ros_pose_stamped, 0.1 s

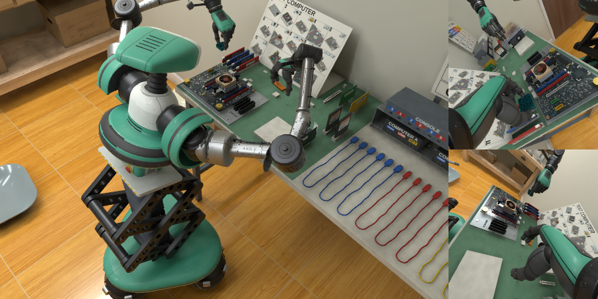R 493 -204 1030, 0 0 -100, 25 97 0, 70, tips 15 4 124, 23 89 125, 7 89 125, -10 41 67, -21 39 60. L 541 181 990, 1 -1 -100, 5 100 -1, 18, tips 15 -24 124, 15 -69 125, 6 -45 63, -10 -42 56, -22 -42 51. Base. Camera -412 -952 1964, 43 51 -74, 76 -65 -1
right_pose: {position: {x: 0.4925, y: -0.2037, z: 1.0305}, orientation: {x: 0.127, y: 0.992, z: -0.002, w: 0.001}}
right_gripper: {position: 0.0696}
right_thumb: {thumb_x: 0.0147, thumb_y: 0.0044, thumb_z: 0.1242}
right_index: {index_x: 0.0235, index_y: 0.0889, index_z: 0.1249}
right_middle: {middle_x: 0.0065, middle_y: 0.0890, middle_z: 0.1247}
right_ring: {ring_x: -0.0097, ring_y: 0.0407, ring_z: 0.0665}
right_little: {little_x: -0.0210, little_y: 0.0394, little_z: 0.0599}
left_pose: {position: {x: 0.5406, y: 0.1806, z: 0.9896}, orientation: {x: 0.025, y: 1.000, z: -0.003, w: 0.005}}
left_gripper: {position: 0.0184}
left_thumb: {thumb_x: 0.0152, thumb_y: -0.0235, thumb_z: 0.1243}
left_index: {index_x: 0.0155, index_y: -0.0692, index_z: 0.1255}
left_middle: {middle_x: 0.0064, middle_y: -0.0447, middle_z: 0.0627}
left_ring: {ring_x: -0.0100, ring_y: -0.0423, ring_z: 0.0563}
left_little: {little_x: -0.0219, little_y: -0.0420, little_z: 0.0512}
base: {forward: 0.0000, left: 0.0000, turn_left: 0.000}

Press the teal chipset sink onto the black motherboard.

right_pose: {position: {x: 0.4926, y: -0.2040, z: 1.0304}, orientation: {x: 0.127, y: 0.992, z: -0.002, w: 0.002}}
right_gripper: {position: 0.0697}
right_thumb: {thumb_x: 0.0147, thumb_y: 0.0038, thumb_z: 0.1242}
right_index: {index_x: 0.0235, index_y: 0.0896, index_z: 0.1249}
right_middle: {middle_x: 0.0065, middle_y: 0.0898, middle_z: 0.1246}
right_ring: {ring_x: -0.0097, ring_y: 0.0406, ring_z: 0.0659}
right_little: {little_x: -0.0208, little_y: 0.0394, little_z: 0.0600}
left_pose: {position: {x: 0.4860, y: 0.1685, z: 0.9703}, orientation: {x: 0.016, y: 1.000, z: -0.006, w: 0.003}}
left_gripper: {position: 0.0030}
left_thumb: {thumb_x: 0.0163, thumb_y: -0.0375, thumb_z: 0.1208}
left_index: {index_x: 0.0170, index_y: -0.0544, index_z: 0.1214}
left_ring: {ring_x: -0.0102, ring_y: -0.0425, ring_z: 0.0562}
left_little: {little_x: -0.0215, little_y: -0.0420, little_z: 0.0510}
